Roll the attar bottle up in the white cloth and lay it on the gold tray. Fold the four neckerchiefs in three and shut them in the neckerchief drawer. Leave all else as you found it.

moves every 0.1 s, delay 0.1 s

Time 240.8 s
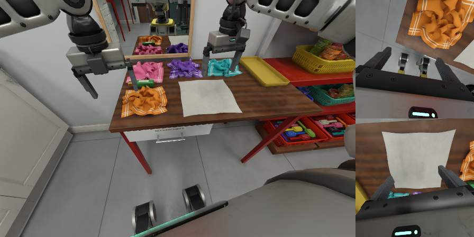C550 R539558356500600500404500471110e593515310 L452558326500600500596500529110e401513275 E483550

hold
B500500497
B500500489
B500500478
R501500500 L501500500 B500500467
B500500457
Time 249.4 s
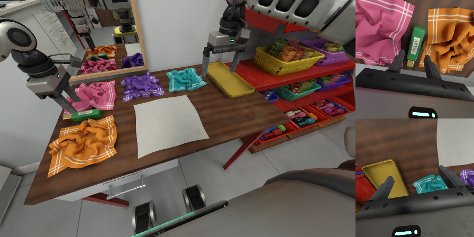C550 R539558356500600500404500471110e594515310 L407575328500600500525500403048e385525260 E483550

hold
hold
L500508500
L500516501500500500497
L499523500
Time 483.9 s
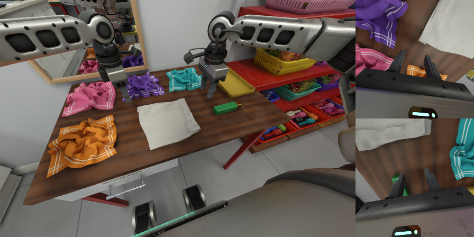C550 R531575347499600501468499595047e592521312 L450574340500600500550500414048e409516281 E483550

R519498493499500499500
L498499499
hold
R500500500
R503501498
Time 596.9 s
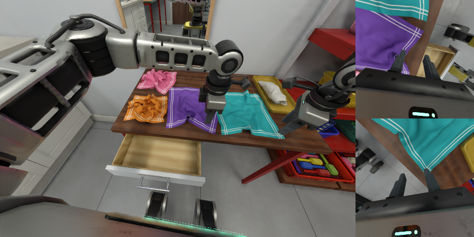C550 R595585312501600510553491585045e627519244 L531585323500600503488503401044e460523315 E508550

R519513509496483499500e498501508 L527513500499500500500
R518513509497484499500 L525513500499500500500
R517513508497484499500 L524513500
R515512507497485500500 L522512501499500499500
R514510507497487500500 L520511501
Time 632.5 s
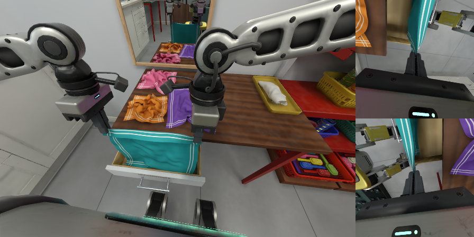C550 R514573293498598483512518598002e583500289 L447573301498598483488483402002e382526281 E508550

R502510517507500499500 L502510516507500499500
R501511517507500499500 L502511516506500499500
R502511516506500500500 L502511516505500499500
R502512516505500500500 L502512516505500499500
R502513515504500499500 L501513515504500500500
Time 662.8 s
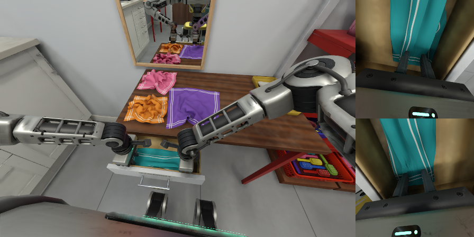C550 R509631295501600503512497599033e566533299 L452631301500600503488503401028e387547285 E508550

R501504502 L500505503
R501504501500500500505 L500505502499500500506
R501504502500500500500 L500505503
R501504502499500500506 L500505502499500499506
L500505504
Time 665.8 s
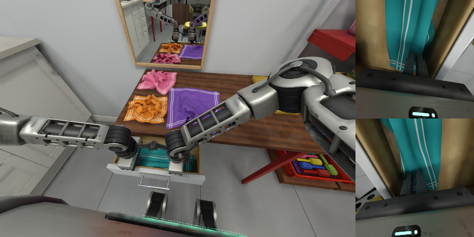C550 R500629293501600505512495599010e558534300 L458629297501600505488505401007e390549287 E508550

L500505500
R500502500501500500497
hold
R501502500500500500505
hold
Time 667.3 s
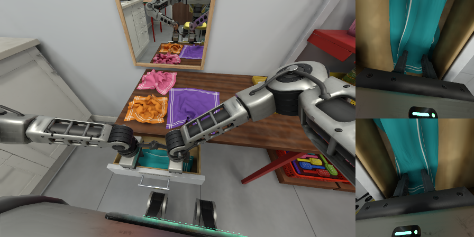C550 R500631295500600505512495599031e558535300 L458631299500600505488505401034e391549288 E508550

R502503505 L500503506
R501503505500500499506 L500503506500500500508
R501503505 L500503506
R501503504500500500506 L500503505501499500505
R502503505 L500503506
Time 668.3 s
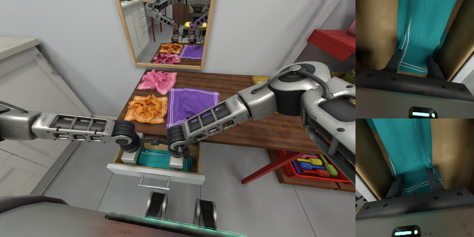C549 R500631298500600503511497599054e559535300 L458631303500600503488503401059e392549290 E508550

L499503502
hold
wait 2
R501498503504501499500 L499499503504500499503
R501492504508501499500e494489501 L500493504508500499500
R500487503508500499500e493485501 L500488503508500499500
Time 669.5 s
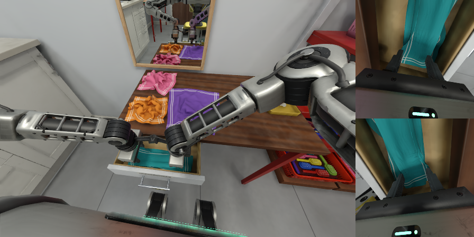C550 R501621300502599514512486598053e560525300 L459621305501599514488514402056e389545288 E508550

R507470504 L501471504
R511472505500500500493 L503473506500500500493
R520474507 L506474509
R529475509499500500488 L510474512499500500489
R536476511 L514475514
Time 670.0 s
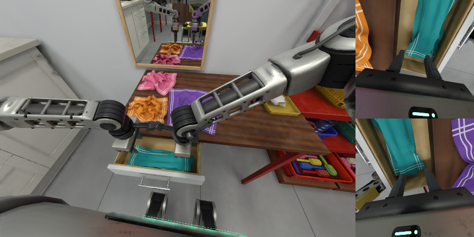C550 R508605303502599514512486598037e572514297 L460606309502599514488514402038e390539290 E508550

R539477512500500500493e539480482 L515477515500500500492
R537480511 L514480514e512492515
R530484509 L511484511
R517491505 L507490506
R506497502
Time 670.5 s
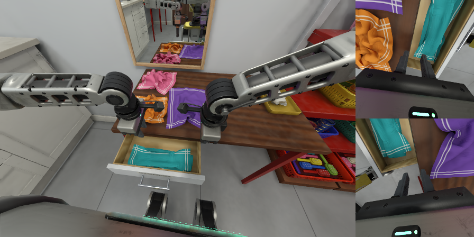C550 R525594308501599514512486598030e588506289 L467594315501599514488514402030e395535296 E508550

hold
hold
R506502510498500500493 L511502510498500500493
R512503520496500500483 L523503520496500500483
R516504527495500501500 L533504528495500501500
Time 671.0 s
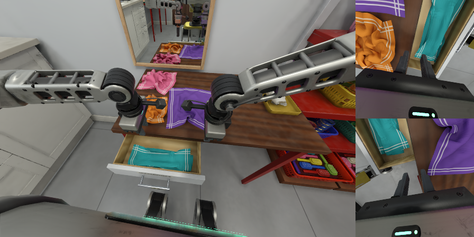C549 R528593310502599513512487598023e590506288 L469593317502599513488513402025e397535298 E508550

R517504529494500501494 L536504530494500501494
R518504530494500501500 L537504530494500500500
R517505529495500500495 L534505529495500500495
R513506523496500500500 L526505523497500500500
R508507516 L517506517498500500500
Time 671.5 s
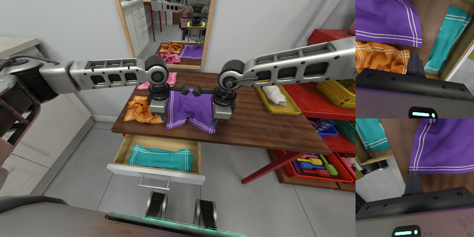C550 R537596325500600502512497599000e593512288 L487596332500600502488502401000e418537310 E508550

R504509509499500500500 L509510510
R501513505 L503514505
R500518503 L500518503
R500519502e495508504 L500519503e503505500
R500517501e496506503 L500517502
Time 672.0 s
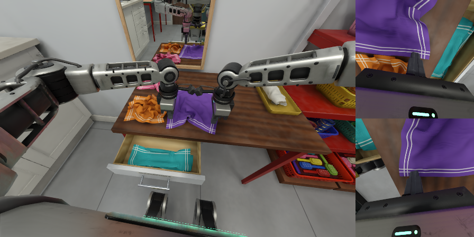C550 R539603330500600500512500599000e591518290 L492603337500600500488500401000e425541312 E508550

R501512501 L500512500
R503507498 L499507497
R506503494 L499503494
R511502489 L498503489
R515502484 L498503483
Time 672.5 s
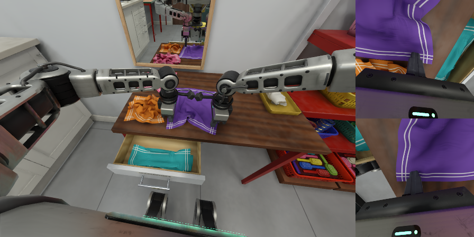C550 R540607329500600501512499599000e592519290 L492607337501600501488501401000e424542312 E508550

R518502480 L497503479
R520502478 L497503478
R519502478 L497503478
R517502480 L497503479
R512502483 L497503483
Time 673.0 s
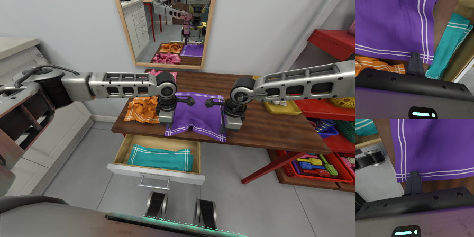C550 R548607320500600501512499599000e601517284 L491607328501600501488501401000e421543311 E508550

R508500487 L497501487
R504492491 L498493490
R502483494 L499484493
R500477496e504485493 L499477496
R499477497 L499477497
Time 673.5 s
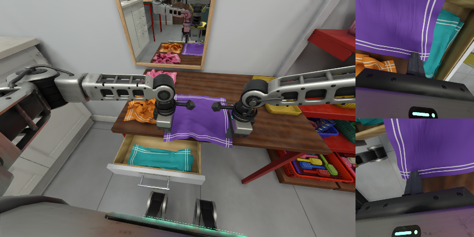C550 R552603314500600500512500599000e606515279 L490603321500600500488501401000e419542310 E508550

R500486498 L500485498
R500495499
L500500500
hold
B498500500
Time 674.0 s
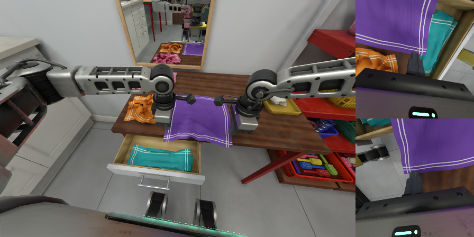C550 R552597313500600500512500599000e606511277 L490597320500600500488500401000e419539310 E508550

B490500500
B475500500
B463500500
B459500500
B468500500
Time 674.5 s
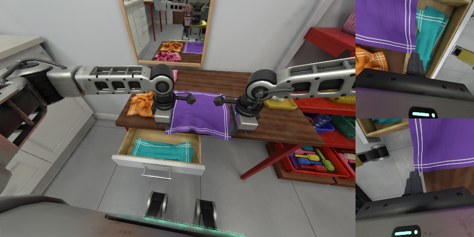C550 R552597313500600500512500599000e607511280 L490597320500600500488500401000e419539313 E508550

B484500500
hold
hold
hold
hold
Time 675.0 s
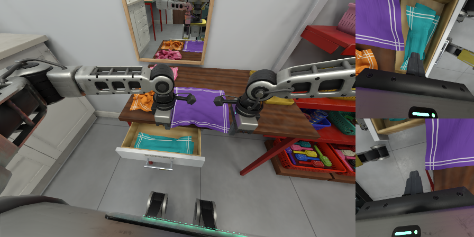C550 R552597313500600500512500599000e606511277 L490597320500600500488500401000e419539310 E508550

hold
R500501500505499501510 L500500500505500499510
R500501500510498503519 L499501500510500499519
R501501500514498504500 L499502500513500499500
R501502500515499504511e517508483 L499502500514500499511
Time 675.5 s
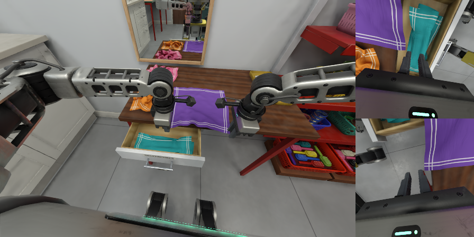C550 R552597313497599510510491599019e608511275 L490598320501600510488510401019e418539310 E508550

R500502500516499504500 L499502500515500498500
R500502500517498505508e517516481 L499502500516500498508
R500502500518498504500 L499502500517500498500
R500502500518499504505 L499502500517500498505
R499503501517499504500e514525481 L499503500517500498500
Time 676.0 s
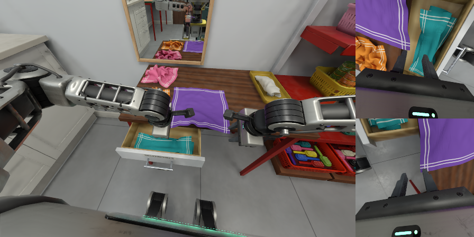C550 R552599313490591539510462592043e617518266 L489599320505592538489539408043e416540309 E508550

R500504501517498503504 L500504501517500498504
R501505502517498502500e510527481 L501505502516500498500e503506501
R500505502517498501500e509532480 L500505502515500499500e507510500
R501504502512499501500e507533479 L500504501511500499500e506510499
R501502501506499500500e504527482
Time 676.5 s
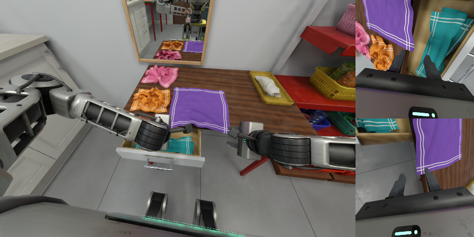C550 R552601313484574565510436576047e624535253 L489601321508576564491564424047e418546308 E508550

Re502521486 L500500501502500500500
Re501517489
Re500517489
Re499518489
Re499516490
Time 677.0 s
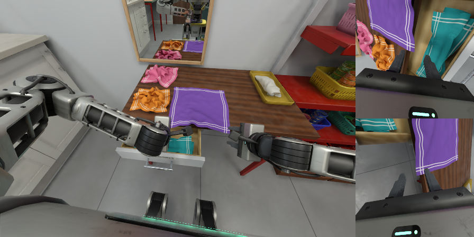C550 R552601314484573566509434575047e624543248 L489601321508575565491566425047e418546308 E508550

Re498516490
Re498516490 L500500500
Re497517489
Re496518489
Re495518489
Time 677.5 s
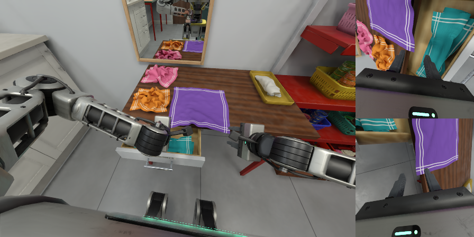C550 R552601314484573566509434575047e624552242 L489601321508575565491566425047e418546308 E508550

Re494519489
Re493519489
Re492520488
Re491521488
Re489523487
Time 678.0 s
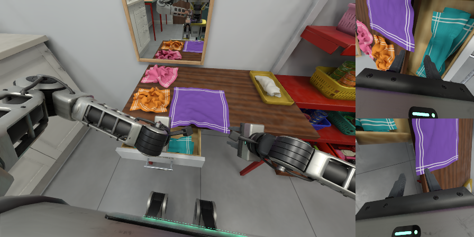C550 R552601314484573566509434575047e619564235 L489601321508575565491566425047e418546308 E508550

Re486524487
R500500500e484525486
Re481526486
Re478526486
Re475527486
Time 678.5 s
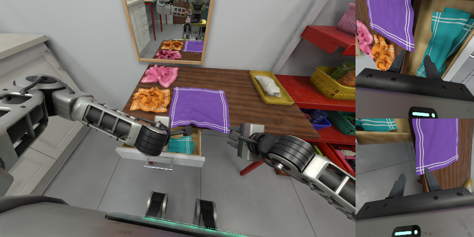C550 R552601314483573566509434575047e610578227 L489601321508575565491566425047e418546308 E508550

Re472527486
Re469527487
R500500500500500500504e467525487 L500500500500500500504
R500503501505500500500e474516481 L500503502505500499500
R499506503511499500500e461518466 L500506503511500499500
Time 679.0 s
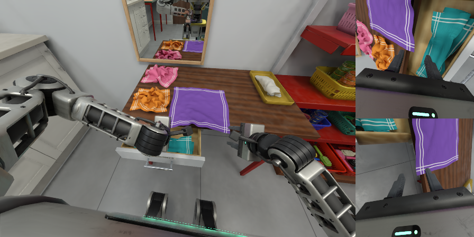C550 R552601314483571568509432573051e595590219 L489601322508574567491568427051e418547308 E508550

R499506504513498499500e430526460 L501507503513500499500
R500505503510499499500e407526467 L501505503510500498500
R502506502508500499500e426514479 L500505503507500499500
R501506503507500499500e461503487 L500504503507500499500
R501505507507500499500 L501504506507500499500
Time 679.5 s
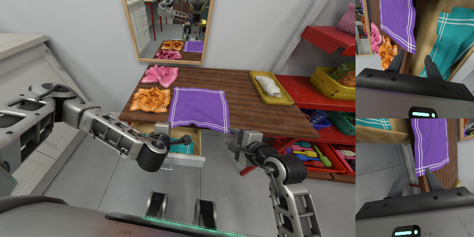C550 R553604315483559579507421561051e565599206 L490604323509561578493579439051e421551308 E508550

R501504511507500499500 L501505511507500499500
R501505515506500499500 L502505516506500500500
R501503518505500499500 L502504518505500500500
R502503518504500500500 L502503517504500500500
R502502515504500500500 L501503515503500499500
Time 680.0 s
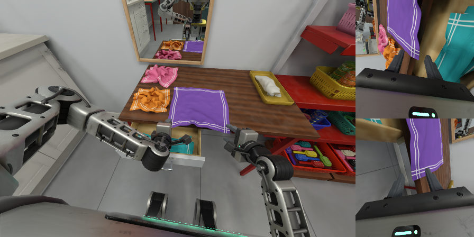C550 R553607324484550585506414551051e562600208 L491607331510552585494586449051e422553308 E508550

R501501508 L501501509
L500500503501500500500
R500500500
hold
R500500500500500500488 L500500500500500500488
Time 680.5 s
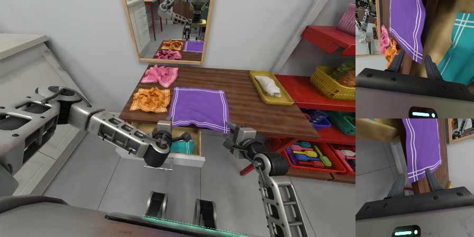C550 R553607326484548586506413550051e563600209 L491607333510550586494587451051e422553308 E508550

hold
R500500500
hold
hold
hold
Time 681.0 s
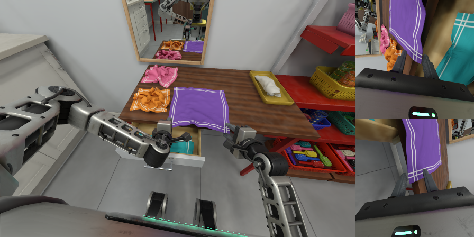C550 R553607326484548586506413550039e563600209 L491607333510550586494587451039e422553308 E508550

R500500500500500500487 L500500500500500500487
hold
hold
hold
R500500500500500500487 L500500500500500500487
hold
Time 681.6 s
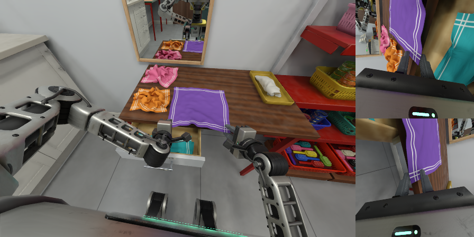C550 R553607326484548586506413550014e563600209 L491607333510550586494587451014e422553308 E508550

R500500500500500500487 L500500500500500500487
hold
hold
hold
hold
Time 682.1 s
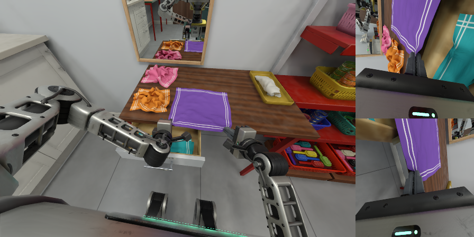C550 R553607326484548586506413549002e563600209 L491606334510549587495587452002e422553308 E508550

hold
hold
R500495500499500500500 L499499497497500501500
R501489499 L499493496e498491503
R501483498498500500500 L499486497497500501500
R501481498497500500500 L499482499497500500500
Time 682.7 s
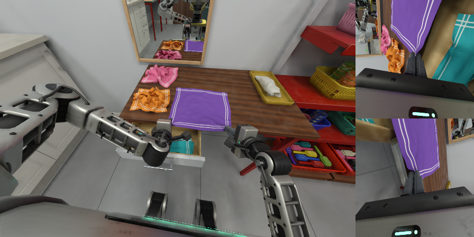C550 R554604325484549586506414551002e563600209 L491604333510551586494586450002e421552308 E508550

R500479499496500500500 L499479500496500500500
R500477500495501501500e499504523 L499476500495500501500
R501473501492501501500e499504533 L499473500493500501500
R502471501490501500500e502502543 L499471501491500501500
R501469501489501500500e510498551 L499469502489500501500
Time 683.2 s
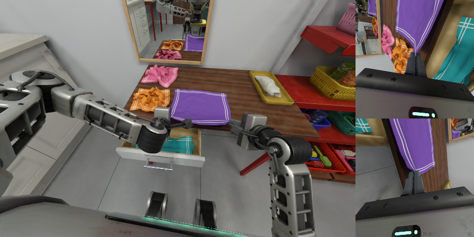C550 R554591325484558580507420559002e563602220 L490592332509559580493581441002e418544309 E508550

R500468501488502500500e523493556 L499468501488500501500
R501467500488502499500e532485558 L500467501489500501500
R501467500489502499500e533478556 L499468500489500502500
R500468499490501500500e529472553 L498468499489500502500
R499467499490501500500e536464549 L498467499490500501500
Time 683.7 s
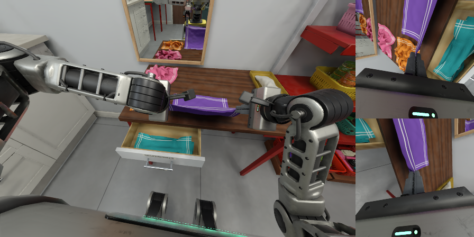C550 R554574325487572568509433574002e575596248 L490574333508574566491567426002e415530309 E508550

R498465498490501500500e554447544 L497466498491500501500
R498465497490501499500e560434537 L497466497491499501500
R497466495491501500500e549432529 L496466495491499501500
R496467495491501501500e534437523 L496467494491500501500
R495468494492501501500e522443518 L495469494492500501500
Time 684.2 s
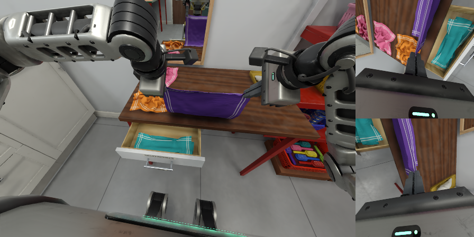C550 R553556323490583555510446584002e600567270 L488556331506584553490554416002e413519308 E508550

R494469494493500500500e513448515 L494470494493500501500
R492469492493500500500e508452513 L492470492494500501500
R490470490493500500500e504454511 L489471491494500501500e494480492
R487472489494500500500e500458510 L487472489494500501500e490476488
R484475490495500500500e496462509 L485476489495500501500e489481488
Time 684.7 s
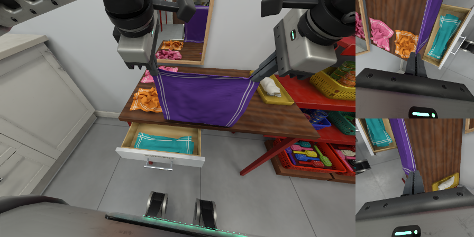C550 R549540319491590543511458590002e607540278 L484540327505590542489543410002e412510306 E508550

R482483493496500500500e493470508 L483484493495500501500e487487488
R480491497496500500500e492476508 L481492498496500500500e484491486
R477499501497500500500e490479508 L477498501496499500500e480499486
R472502503497500500500e488478508 L472502503e478507486
R469505504e486477508 L469506504498500501500e476511485
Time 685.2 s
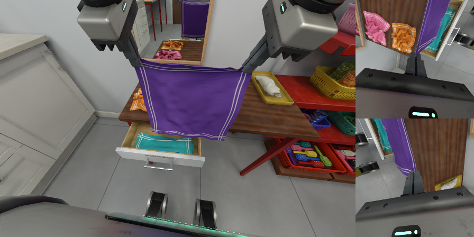C550 R537534317491593536511465593002e601521284 L471534325504593535489536407002e401505297 E508550

R467506504498500500500e483477509 L467507504497500501500
R469507503498500500500e484480508 L469508503
R472509503497500500500e483484508 L472509503497500500500
R479511503497500500500e487490506 L479511503497500501500
R484512504496500500500e489497506 L485513504496500501500
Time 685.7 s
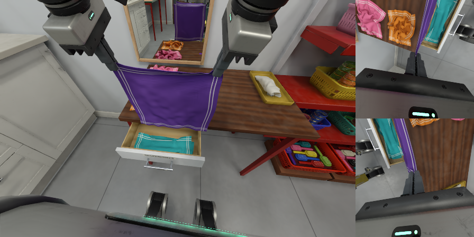C550 R522539319492594532511469594002e593512288 L457539327504595531489531406002e390511289 E508550

R489516506495500500500e491503506 L489516506495500501500
R491519507494500500500 L490518508494500501500
R493519508494500500500 L492519508494500501500
R494516507495500500500 L495516506495500500500
R497510504497500500500 L497510504
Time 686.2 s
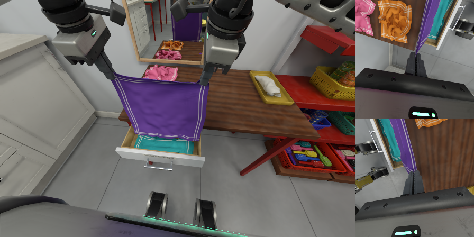C550 R517547322492597523511478597002e589514291 L452547330502598522488522403002e389515288 E508550

hold
hold
hold
hold
hold
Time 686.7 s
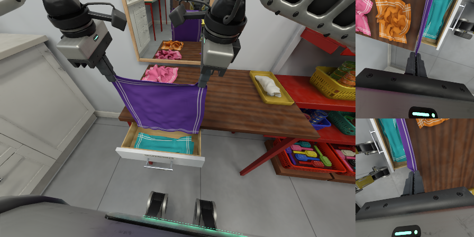C550 R517548323492597522511479597002e588515291 L451548331503598521489521403002e388516288 E508550

L501499500
hold
hold
hold
hold
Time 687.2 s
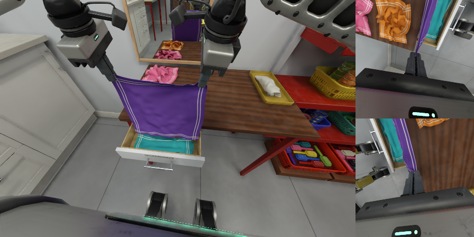C550 R517548323492597522511479597002e588515291 L452548331503598521489521403002e388516288 E508550

hold
hold
hold
hold
hold
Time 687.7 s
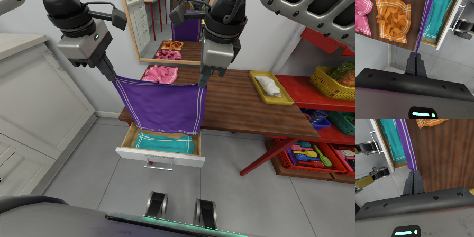C550 R517548323492597522511479597002e588515291 L452548331503598521489521403002e388516288 E508550

hold
hold
hold
hold
hold
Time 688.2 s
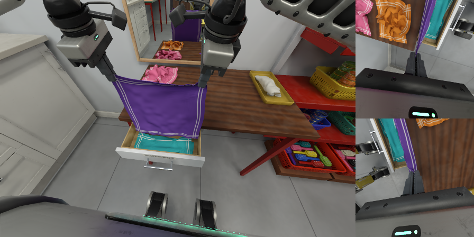C550 R517548323492597522511479597002e588515291 L452548331503598521489521403002e388516288 E508550

hold
L500500501
R499504503 L499504504499500501500
R498509507499500500500 L498509507
R498513510498500500500 L497512509498500500500
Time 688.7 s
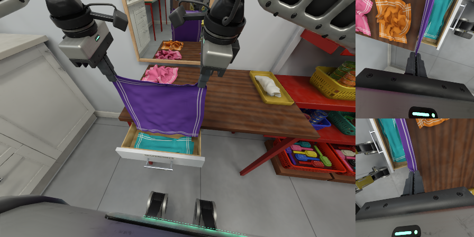C550 R517549324492597522511479597002e588516292 L451549332502598520488520403002e389516289 E508550

R498513510498500500500 L497513510
R499513507498500500500 L498514508498500500500
R499513504498500501500 L498513505
R499512500498500501500 L499512499498500500500
R499510496498500500500 L499510495497500500500
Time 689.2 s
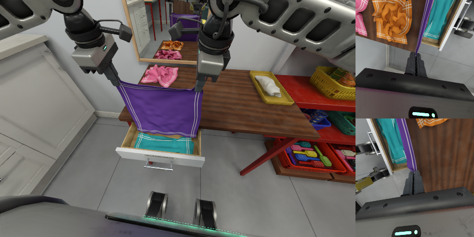C550 R516557327491598517511484598002e586520293 L450557335502599517488517402002e389519290 E508550

R499509492497500500500 L499510492497500501500
R499510489496500500500 L499510489496500501500
R499511486496500500500 L499510486496500501500
R499510484496500501500 L498510484496500500500
R498510483496500501500 L498510483496500500500
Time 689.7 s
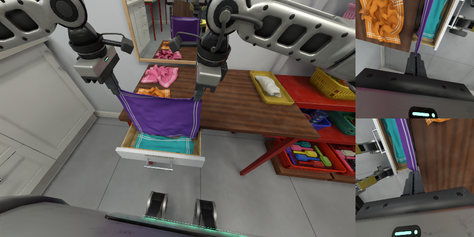C550 R515562321491599512511489599002e587523293 L450562329501599511488511401002e387521288 E508550

R498511483496500500500 L498511483495500500500
R498512482495500500500 L498512483495500501500
R498512483495500501500 L498512482496500501500
R498512483496500501500 L498512482496500501500
R498513482496500500500 L498513482496500500500
